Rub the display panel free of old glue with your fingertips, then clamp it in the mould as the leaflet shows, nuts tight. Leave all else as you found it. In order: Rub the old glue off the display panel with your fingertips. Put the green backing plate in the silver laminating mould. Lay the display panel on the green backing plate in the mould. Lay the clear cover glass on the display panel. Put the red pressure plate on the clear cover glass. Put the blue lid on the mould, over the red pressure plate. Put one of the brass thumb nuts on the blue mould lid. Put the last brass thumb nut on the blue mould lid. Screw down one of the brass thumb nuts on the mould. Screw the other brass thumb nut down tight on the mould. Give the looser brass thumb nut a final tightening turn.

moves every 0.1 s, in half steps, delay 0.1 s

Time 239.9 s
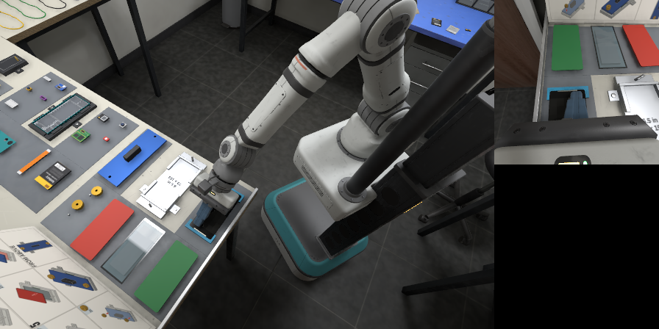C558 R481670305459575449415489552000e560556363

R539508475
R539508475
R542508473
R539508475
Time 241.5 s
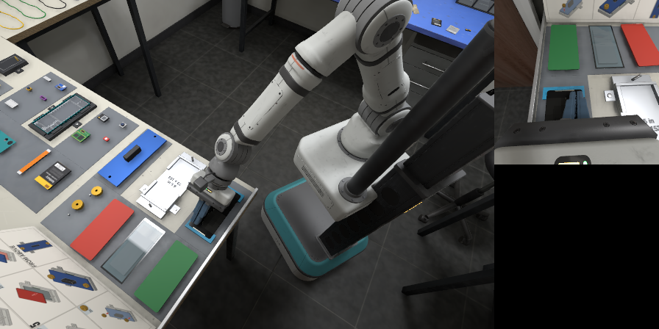C558 R478670308460575448415490551002e558557364

R524508483
R534506477
R539508475
R540508473
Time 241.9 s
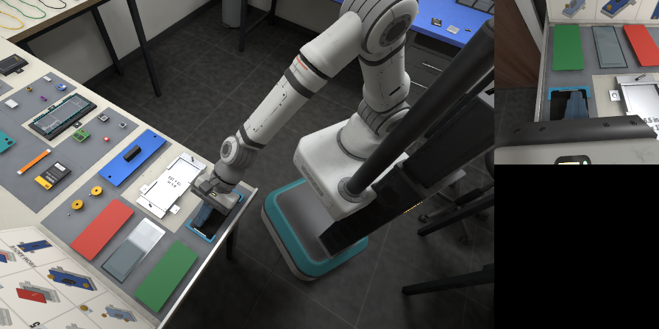C558 R481670305458575449415489552000e560556363

R540508473
R539508475
R537508476
R531508481
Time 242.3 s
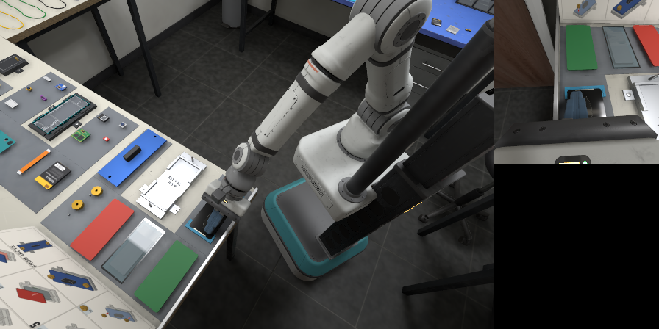C558 R488670301458575449415489552000e564554360

R511508493
R485508508
R467508519
R459508523
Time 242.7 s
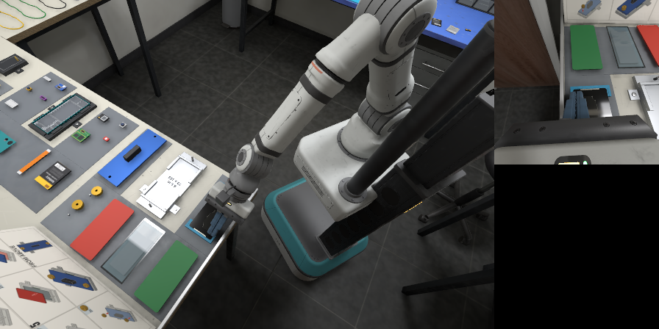C558 R489670300459575448415489552001e565554360

R457508524
R456508526
R454508525
R454508525
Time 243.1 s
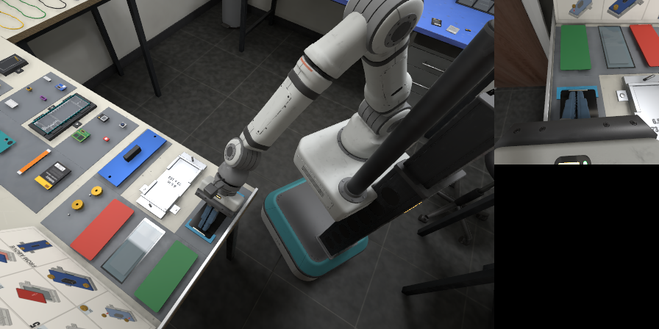C558 R483670304460575447414491551002e561556362

R457508524
R463508518
R484508505
R502508494
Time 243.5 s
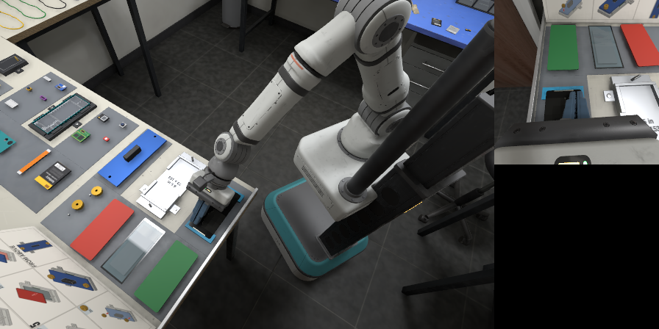C558 R477670308460575447414491551002e558557364

R517506485
R530506478
R534508477
R534508477
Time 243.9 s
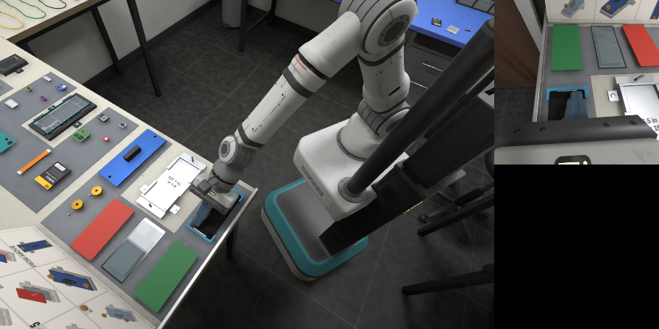C558 R481670305459575449415489552000e560556363

R537508476
R539508475
R539508477
R536508480
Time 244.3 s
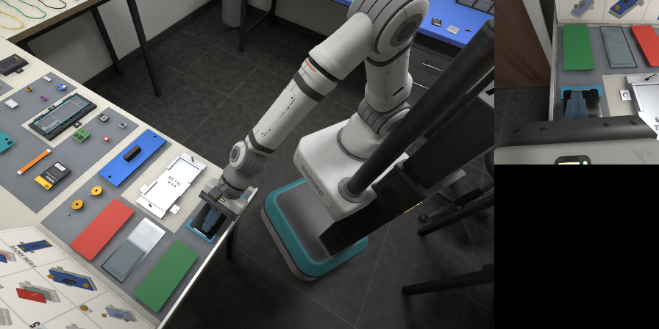C558 R487670302458575449415489552000e563555361

R526508485
R516508490
hold
hold
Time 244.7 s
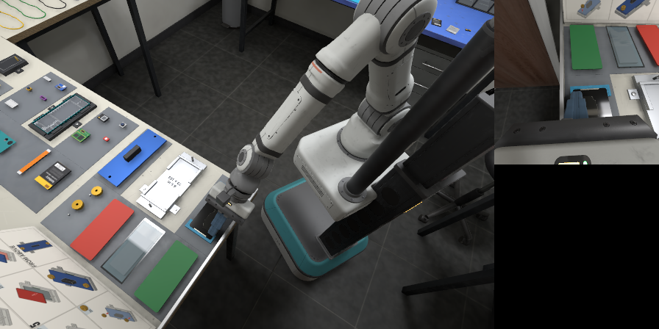C558 R490670300458575449415489552000e565554360

R488508505
R472506514
R459506523
R454508525
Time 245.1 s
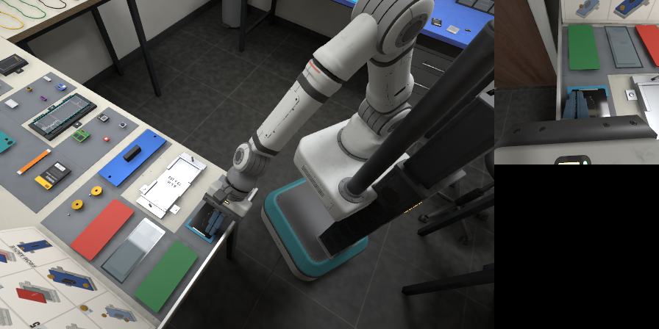C558 R488670301459575448415490551002e564554360

R454508527
R452508527
R449508528
R455508523
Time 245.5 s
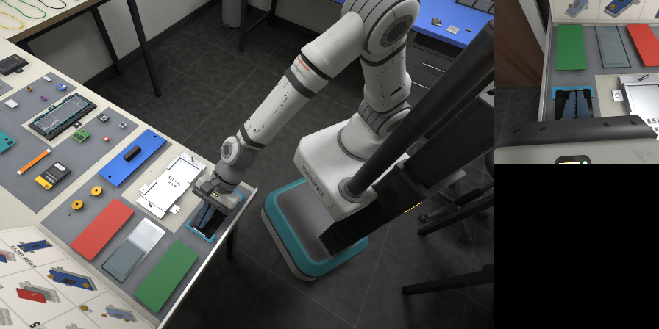C558 R481670306460575448415490551002e560556363

R481508508
R509508490
R525508481
R535506475
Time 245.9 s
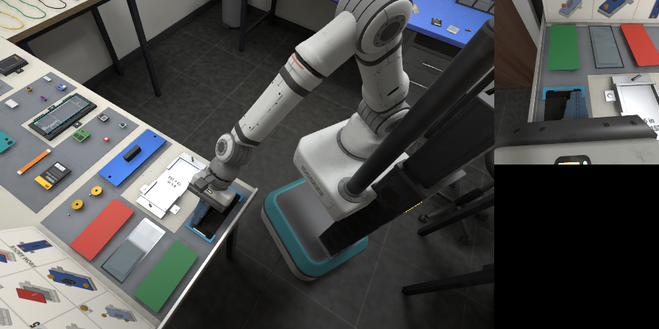C558 R479670307459575448415489552000e559557363

R538508474
R539508475
R539508475
R539508475
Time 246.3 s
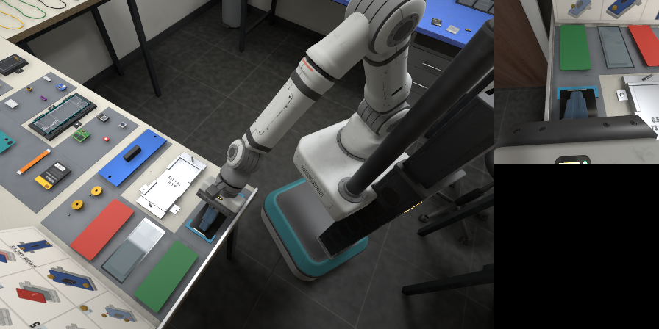C558 R485670303458575449415489552000e562555361

R535508475
R529508480
R513508492
R490508505
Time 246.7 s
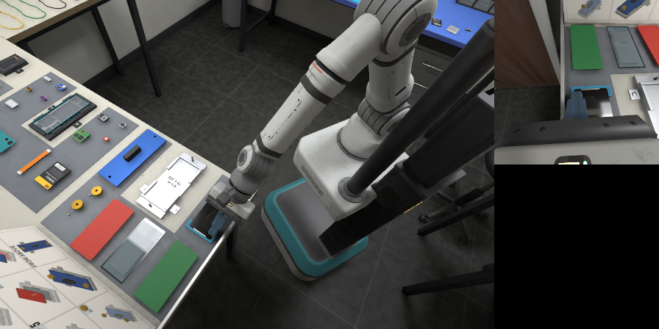C558 R491670299458575449415489552000e565554360

R474508515
R464508520
R459508525
R456508526
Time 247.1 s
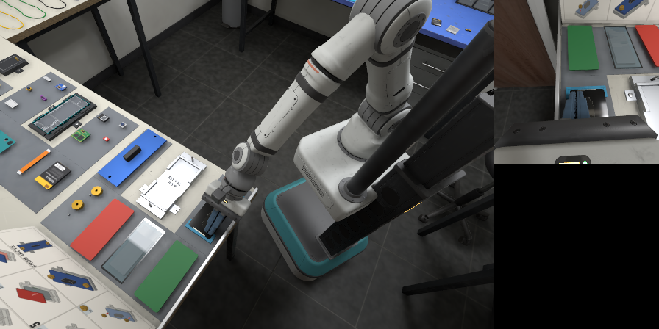C558 R487670301460575448415490551002e564555361

R454508525
R455508523
R454508525
R457508522
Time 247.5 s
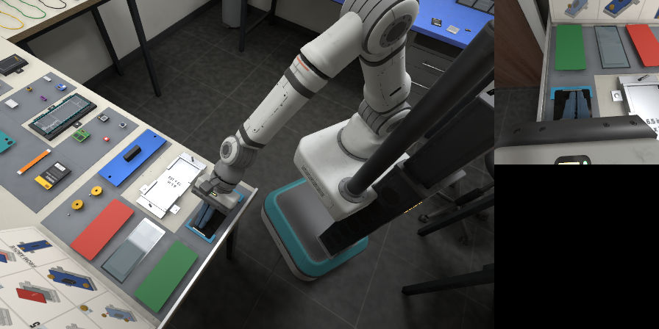C558 R481670306460575448415490551002e560556363

R478508510
R504508493
R523508482
R534506477
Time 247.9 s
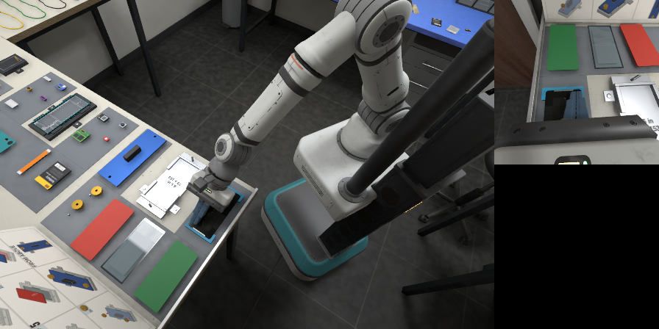C558 R478670307459575448415490552000e559557363

R539508475
R539508475
R539508475
R539508475
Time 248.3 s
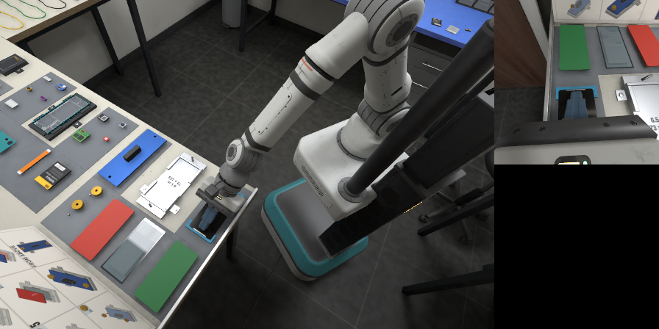C558 R485670303458575449415489552000e562555362

R539508475
R534508477
R511508493
R485508508
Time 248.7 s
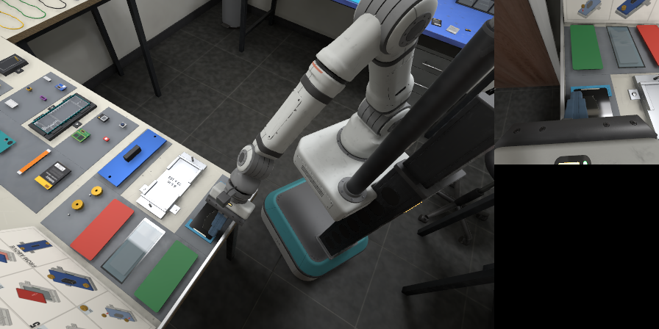C558 R491670299458575449415489552000e565554360

R469508518
R459508523
R459508525
R456508526
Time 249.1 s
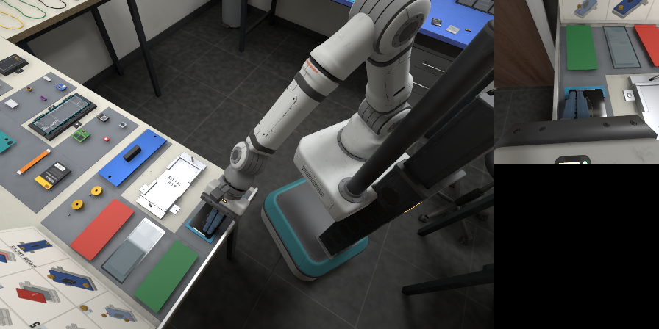C558 R487670302460575448415490551002e563555361

R456508526
R455508523
R455508523
R460508519
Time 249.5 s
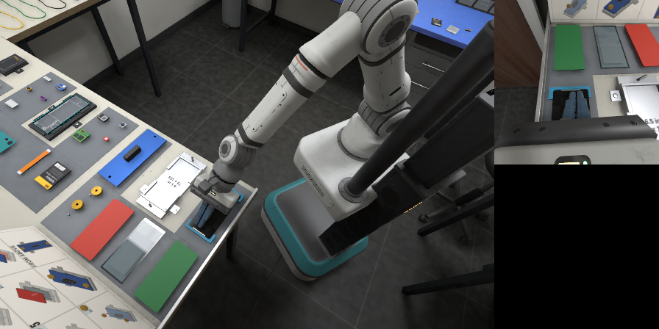C558 R480670306460575447414491551001e560556363

R481508507
R502508494
R517508486
R528506479
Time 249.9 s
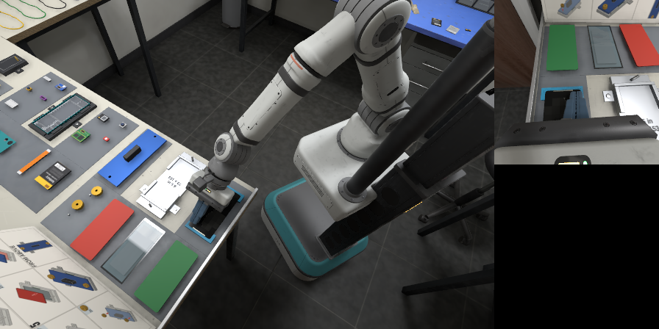C558 R478670307459575448415490552000e558557364

R534508477
R537508476
R537508476
R537508476
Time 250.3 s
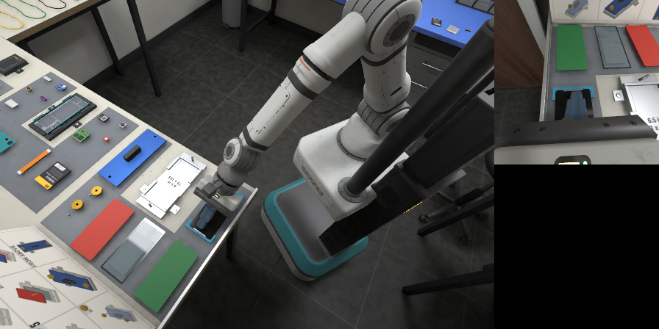C558 R483670304458575449415489552000e561556362

R537508476
R536508478
R528508484
hold
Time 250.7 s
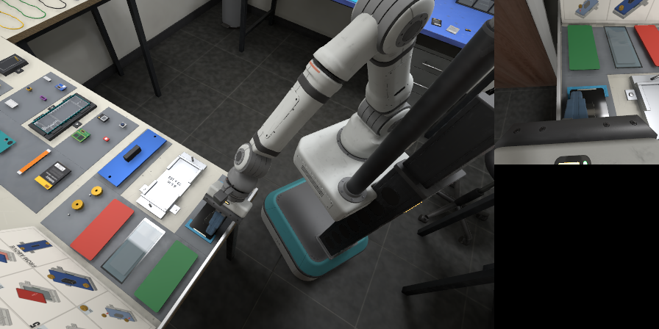C558 R489670300458575449416489552000e565554360

hold
hold
R487508507
R474508515
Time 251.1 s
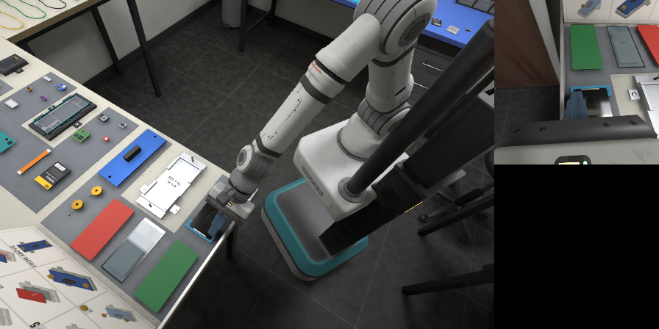C558 R490670300458575449415489552000e565554360

R459508523
R454508527
R451508529
R449508528
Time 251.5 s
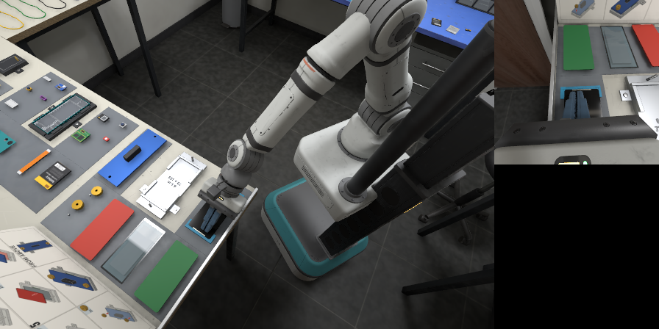C558 R485670303460575447414491551002e562555361

R449508528
R453508523
R481508508
R507508492
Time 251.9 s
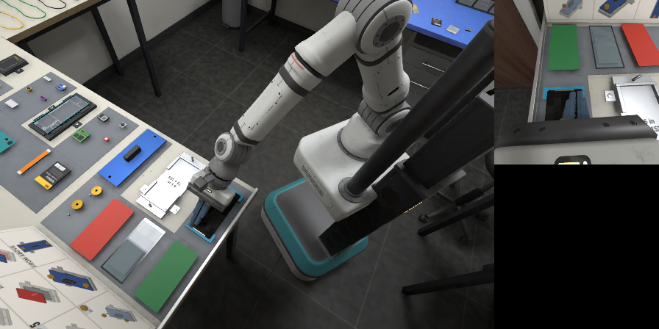C558 R478670308460575448414491551002e558557364

R524508483
R534508477
R538508474
R540508473
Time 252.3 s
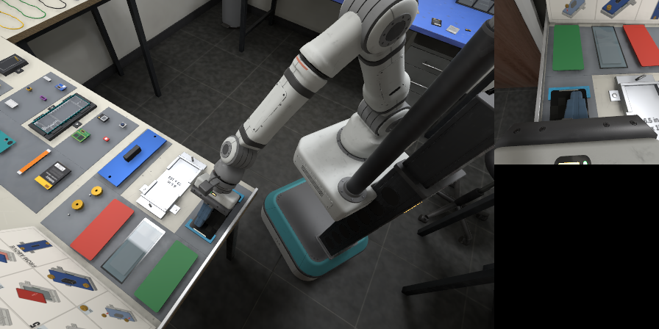C558 R481670305458575449415489552000e560556362

R542508473
R539508475
R536508478
R531508481
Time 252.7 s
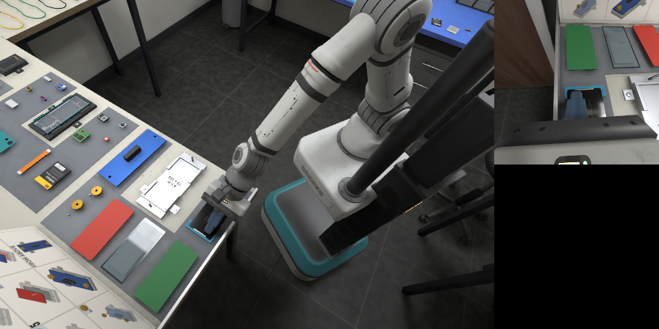C558 R488670301458575449415489552000e564555360

R516508490
R493508502
R475508513
R464508522
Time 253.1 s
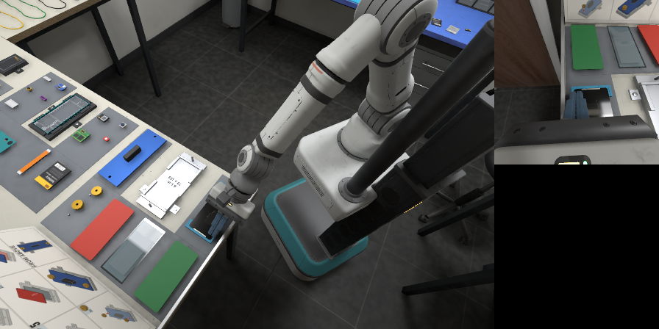C558 R490670300459575448415489552001e565554360

R461508523
R459508525
R454508525
R454508525
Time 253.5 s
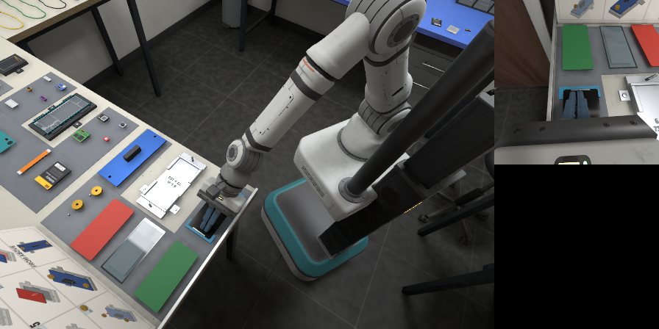C558 R484670303460575447415490551002e562555362

R449508528
R457508524
R479508514
R506508500
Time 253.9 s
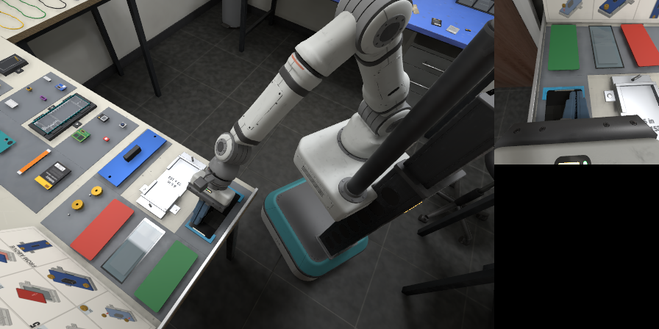C558 R478670308460575448415490551002e558557364

R526508491
R538508487
R543508484
R545508483
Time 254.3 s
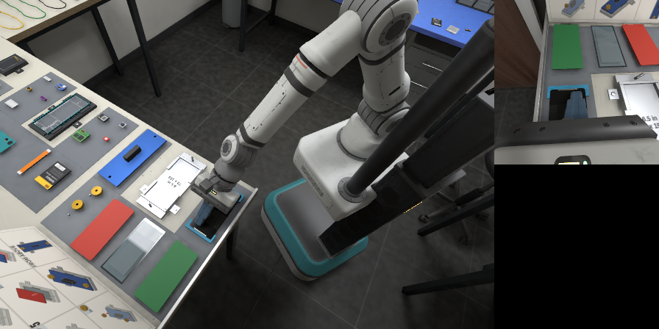C558 R481670306458575448415489552000e560556363

R547508484
R545508485
R545508485
R540508486
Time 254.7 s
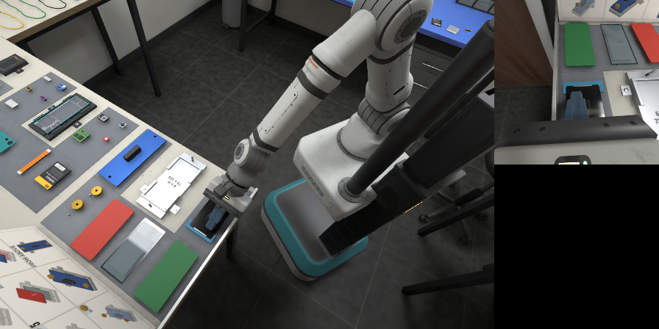C558 R489670303458575449416489552000e565554362

R516508497
R488508511
R471508520
R463508524
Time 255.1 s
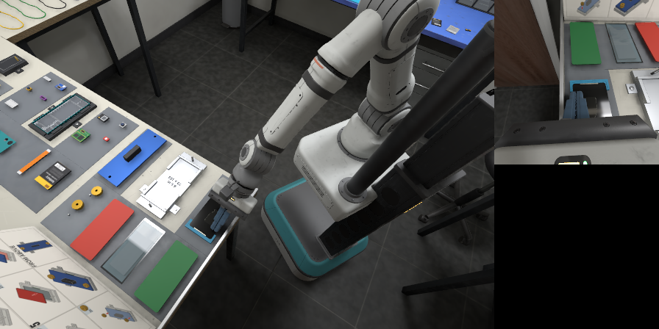C558 R491670303459575448415489552001e566553362

R461508525
R456508526
R454508525
R455508523
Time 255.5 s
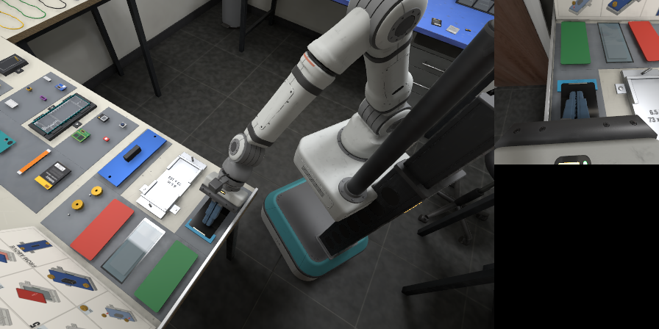C558 R485670307460575447415490551002e563554364

R457508522
R460508521
R478508510
R499508497
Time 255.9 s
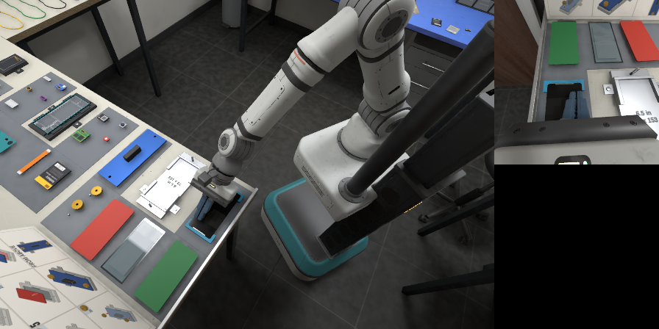C558 R480670311461575447414491551002e559556365

R517508486
R528506479
R533506477
R534508477
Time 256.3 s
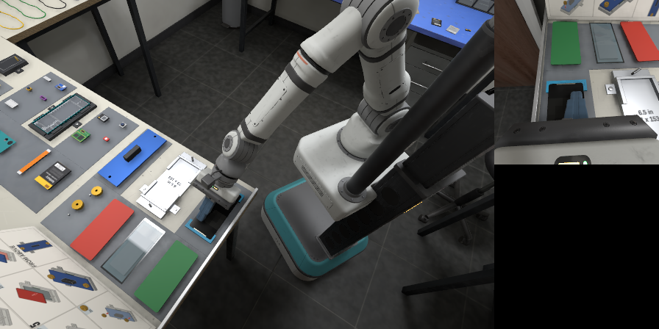C558 R482670309459575449415489552000e561555365

R534508477
R536508478
R539508475
R539508477
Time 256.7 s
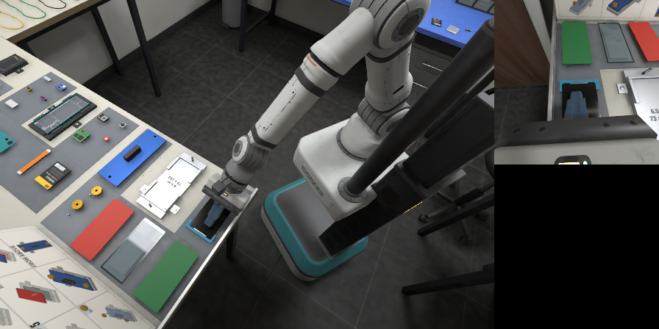C558 R488670305458575449415489552000e564554363

R526508483
hold
hold
R503508497
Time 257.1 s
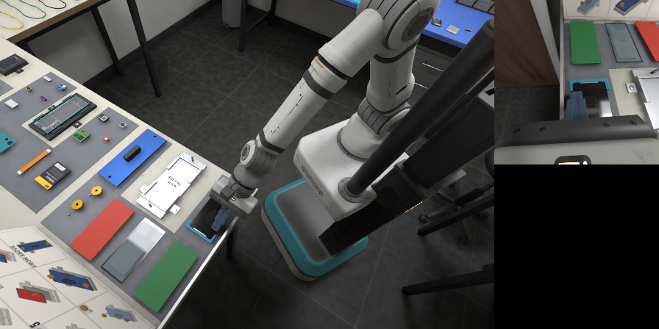C558 R492670303458575449415489552000e566553361

R501508498
R488508505
R475508513
R460508521
R454508527
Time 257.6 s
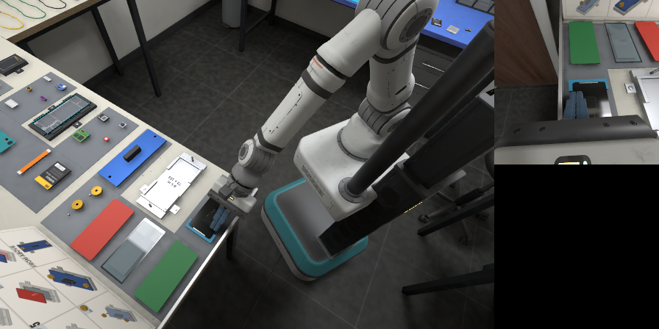C558 R491670304459575448415489551002e565553362

R449508528
R449508530
R449508528
R453508523
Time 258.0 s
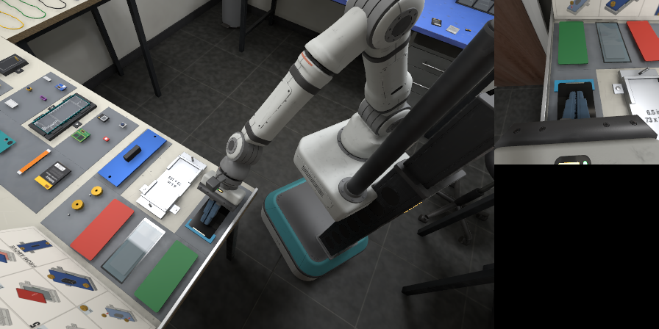C558 R484670308460575447414491551002e561555364

R477508507
R504508493
R523508482
R533508477
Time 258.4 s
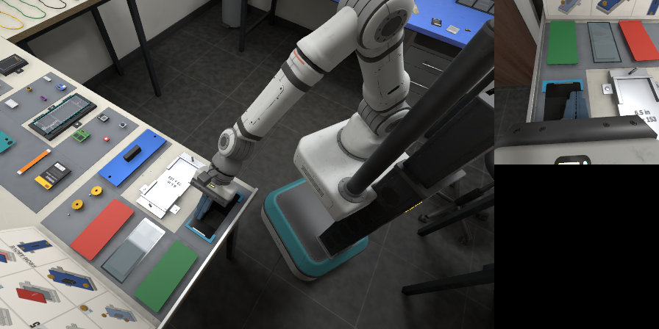C558 R480670311460575448415490552000e560556365

R538508474
R540508473
R539508475
R539508475
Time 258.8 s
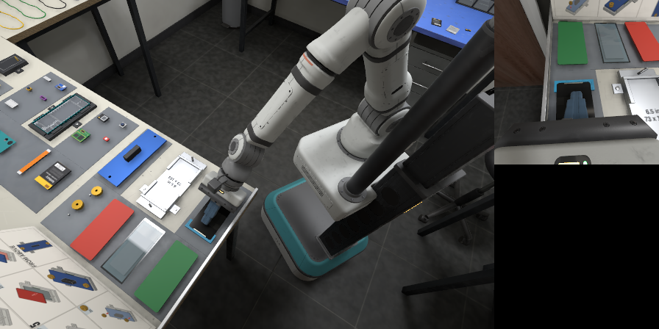C558 R486670307458575449416488552000e563554363

R537510476
R532510479
R508508494
R485508508
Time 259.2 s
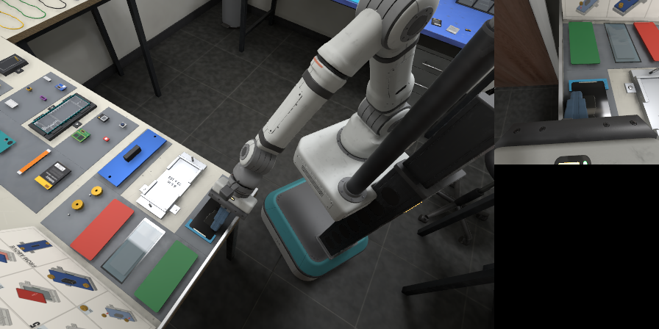C558 R492670303458575449416488552000e567553361

R469508518
R462508521
R457508524
R456508526
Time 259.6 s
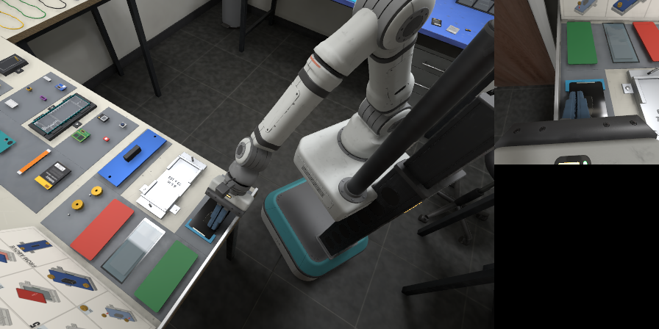C558 R489670305460575448415490551002e564554363

R454508525
R455508523
R455508522
R461508517
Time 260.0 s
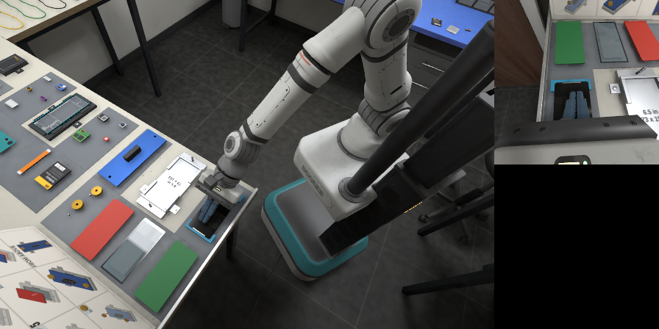C558 R483670309460575448415490551002e561555365

R484508505
R504508493
R520508483
R533508477
